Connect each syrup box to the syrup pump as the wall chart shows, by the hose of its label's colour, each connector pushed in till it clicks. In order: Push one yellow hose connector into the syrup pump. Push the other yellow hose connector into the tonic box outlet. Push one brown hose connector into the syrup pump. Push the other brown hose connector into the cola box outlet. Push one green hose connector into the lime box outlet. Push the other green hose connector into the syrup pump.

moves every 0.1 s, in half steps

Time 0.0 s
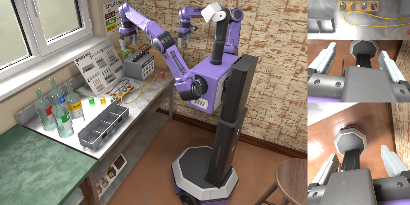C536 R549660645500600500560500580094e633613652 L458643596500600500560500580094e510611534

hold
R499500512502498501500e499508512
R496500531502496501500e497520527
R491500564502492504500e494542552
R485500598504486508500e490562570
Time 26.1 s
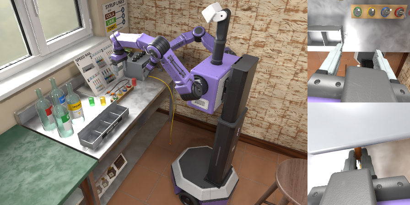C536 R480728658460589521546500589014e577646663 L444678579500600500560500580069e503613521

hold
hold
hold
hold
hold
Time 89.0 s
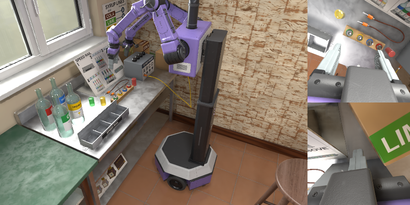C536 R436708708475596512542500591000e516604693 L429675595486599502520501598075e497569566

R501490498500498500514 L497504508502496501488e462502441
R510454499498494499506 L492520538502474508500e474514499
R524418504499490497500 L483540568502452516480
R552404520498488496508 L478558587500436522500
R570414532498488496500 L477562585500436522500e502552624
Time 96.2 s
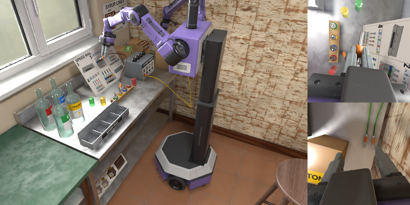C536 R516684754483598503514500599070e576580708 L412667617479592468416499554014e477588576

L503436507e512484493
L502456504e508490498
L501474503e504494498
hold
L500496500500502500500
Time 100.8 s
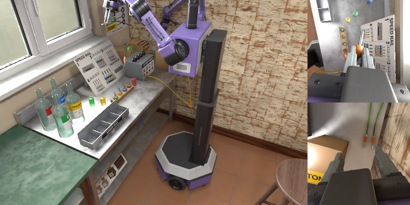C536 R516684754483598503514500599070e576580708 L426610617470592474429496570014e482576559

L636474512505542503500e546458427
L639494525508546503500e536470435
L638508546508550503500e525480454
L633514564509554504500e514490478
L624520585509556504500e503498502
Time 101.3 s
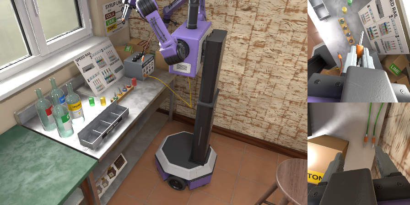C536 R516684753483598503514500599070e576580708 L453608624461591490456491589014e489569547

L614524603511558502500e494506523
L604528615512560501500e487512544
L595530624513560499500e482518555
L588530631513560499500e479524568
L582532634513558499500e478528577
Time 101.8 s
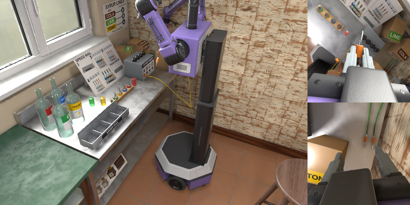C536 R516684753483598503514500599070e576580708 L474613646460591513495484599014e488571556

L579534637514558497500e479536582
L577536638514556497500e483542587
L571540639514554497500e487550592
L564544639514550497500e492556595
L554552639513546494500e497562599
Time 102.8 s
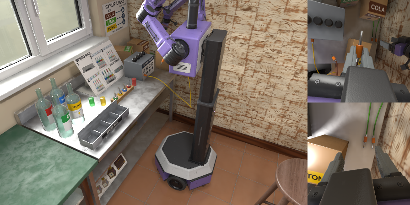C536 R516684754483598503514500599070e576580708 L495637697481588543549471582014e486593592

L506624528e485550526
L504610512e486540514
L502584504e489528509
L502558501e491520506
hold
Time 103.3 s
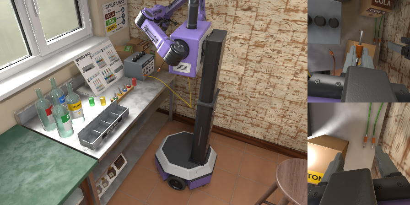C536 R516684754483598503514500599070e576580708 L496657701482587545552469580014e483601595

L501514498
hold
hold
hold
hold
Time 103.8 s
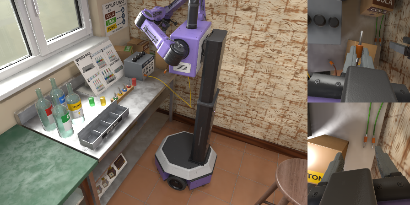C536 R516684754483598503514500599070e576580708 L496659701482587545552469580014e483602596

hold
hold
hold
hold
hold
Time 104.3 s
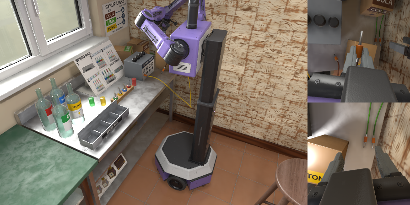C536 R516684754483598503514500599070e576580708 L496659701482587545552469580014e483602596

hold
hold
hold
hold
hold
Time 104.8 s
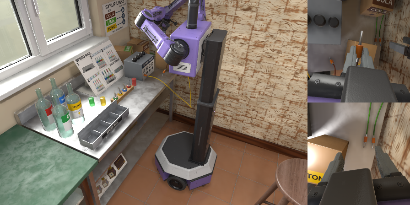C536 R516684754483598503514500599070e576580708 L496659701482587545552469580014e483602596

hold
hold
hold
hold
hold
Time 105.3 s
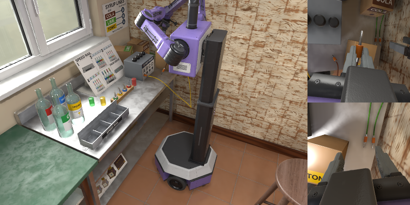C536 R516684754483598503514500599070e576580708 L496659701482587545552469580014e483602596

hold
hold
hold
hold
hold
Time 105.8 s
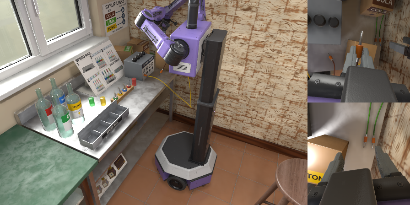C536 R516684754483598503514500599070e576580708 L496659701482587545552469580014e483602596

hold
hold
hold
hold
hold
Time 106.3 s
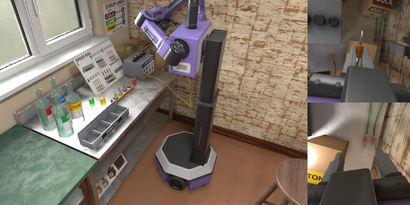C536 R516684754483598503514500599070e576580708 L496659701482587545552469580014e483602596

L501518498500502500500
L501542498500504500500
L506578494500510500500
L511606488500514500500e479538503
L522620474500520500500e471544497
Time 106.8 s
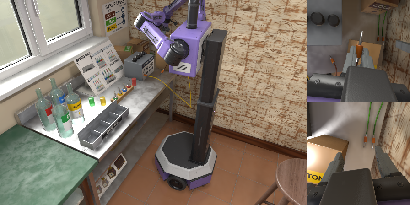C536 R516684754483598503514500599070e576580708 L496669700484587546555469578014e481605596

L535620458500526500500
L551608438500530500500
L561596423498530499500e473512479
L558598428498516499500e486514493
L546610442498498499500e493538510
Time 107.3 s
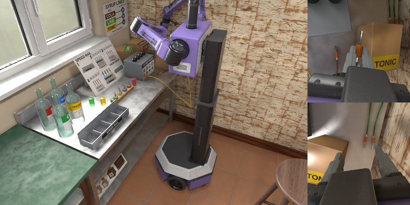C536 R516684753483598503514500599070e576580708 L506692689492587548568469566014e476610594

L527626463498480499500e494578523
L513632480498470499500e492614523
L504624493501464498500e496630521
L501610498503464499500e503630514
L499588502502468501500e507612507
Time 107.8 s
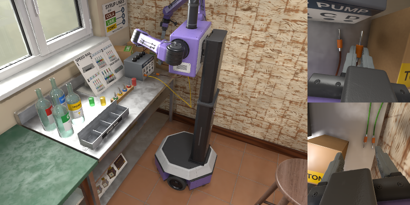C536 R516684754483598503514500599070e576580708 L509717685485588546554469578014e475631598

L499568502502474501500e509596501
L496546502500482500500e507568497
L497530501500488500500e505548496
L497516501e504528498
hold
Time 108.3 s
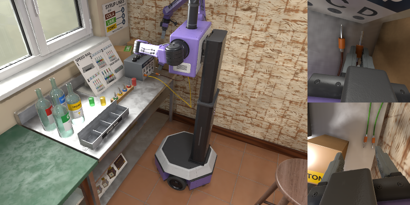C536 R516684754483598503514500599070e576580708 L509727685479588543544469584014e477645598

hold
hold
hold
L494500498e496510495
L486502496e488514485
L477502494e484520480
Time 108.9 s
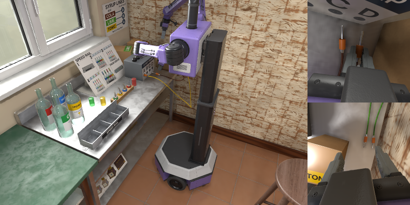C536 R516684754483598503514500599070e576580708 L508727685478587543544469584014e476647597

L472504496500502500500e484518480
L470502502e488514485
L472502506
L476500511
L478500512
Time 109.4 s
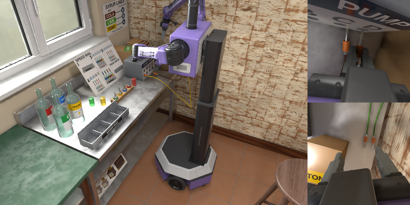C536 R516684753483598503514500599070e576580708 L503728685479588543544469584014e474649594

L478500512
L476498511
L478498512
L477498513
L474498514
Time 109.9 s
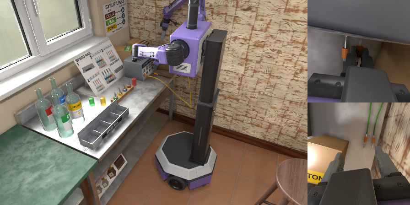C536 R516684753483598503514500599070e576580708 L499728687479588543544469584014e474649594

L474498514
L471498514
L468498515
L470498516
hold
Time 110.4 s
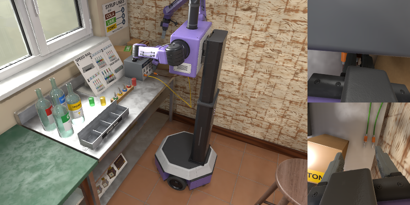C536 R517684753483598503514500599070e576580708 L497728688480588542544469584014e474649594

hold
hold
hold
L486498507
R497502498498494499500 L489498505
R493502493499484497500e488496499 L494498501e498504496
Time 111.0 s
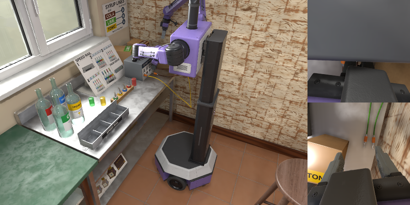C536 R516684753483598503514500599070e576580708 L496728689480588542544469584014e474649595

R487504484499466494500e474492495 L497498501502500504515
R480504472501448491500e466494494 L498498499503500502514
R475504462501434488497e473500501 L503490495502500501500
R474502459502426489500e482506505 L504472491
R474502459502424489500e489510509 L506440484
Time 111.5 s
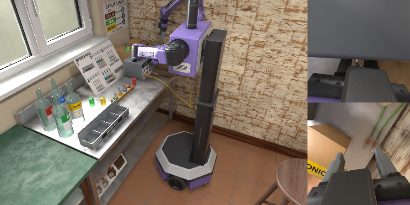C536 R512684748489599498478500598067e571579708 L495726688479587543544469584028e473648594

R476504460504422491500 L507410476
R473502461505422489500 L504388464498504499500
R473502461507422490500 L499376451496510499500e457428457
R473502461508422491500 L489378437493518500505e451430441
R473502461510422492500 L476388424492528502500e448434422
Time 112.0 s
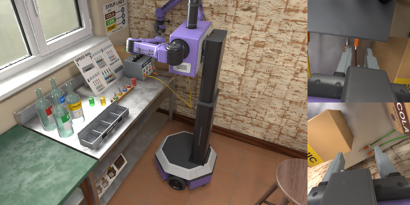C536 R507685740498600498430500571067e569581709 L496705681481588543548470583033e465636587

R472504462510424492497 L462404412488538504505e447444407
R472504462512424493497 L449424399485546504500e447458388
R471502464511424495500 L438444391482554505505e453474380
R471504461511422498500 L428466385481560507500e460492372
R469502463511422498500 L422482383480564508506e468504368
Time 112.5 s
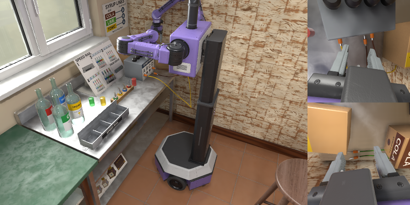C536 R502686732501600505403500524064e566582710 L485690661491591539573479565043e455628564

R469502463513422499500 L419492384481564511500e479510376
R468502465513422502500 L417500382482566512505e490510378
R469504463512422503500 L414506383483566515500e497514378
R468502462511424505497 L417508387484564516505e504516382
R468502462511424505500 L421512392487560516500e510518394
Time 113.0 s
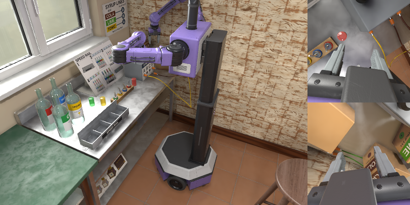C536 R495687725496599513405500469061e566584711 L469689638498595531596493528059e453630539

R468504462511424505500 L434520411489550512500e512518417
R465504462510422507500 L452526435492536509500e510516442
R465502462509424508500 L472524462494522506500e506512470
R468502465508428510500 L488516482e502506487
R475502469506438509500 Le502506497
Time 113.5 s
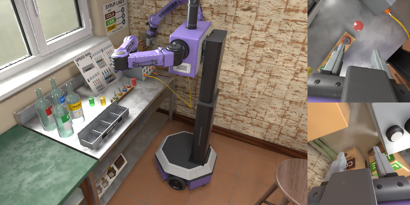C536 R488687717483597515435500424061e568588715 L459693625499596527600500503059e454633527

R481500475503454507500
R488500482502470504500
R492500490
hold
L500500500
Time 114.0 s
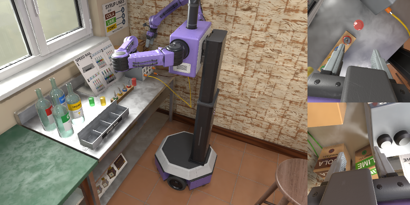C536 R486687713477597512453500412061e569590717 L459694624499597526600500503059e455634527

hold
hold
B496500500
B484500500
B471500500
B465500500
